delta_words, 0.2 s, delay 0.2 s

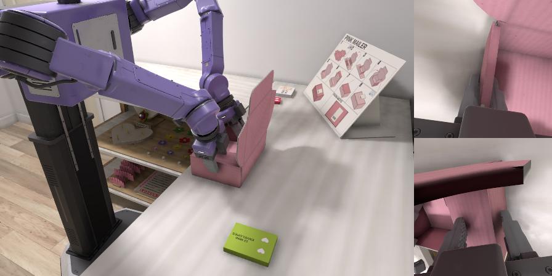R 17 470 694, 20 90 38, -39 43 -82, 51. L 117 513 883, 50 83 -24, -44 0 -90, 13. Base. Camera 1336, -1 50 87, 100 3 0

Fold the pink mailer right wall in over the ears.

R right 6 down 32 near 1 tipnear 25 cw 4 tipright 5 close 4 L right 3 down 6 tipright 1 close 9
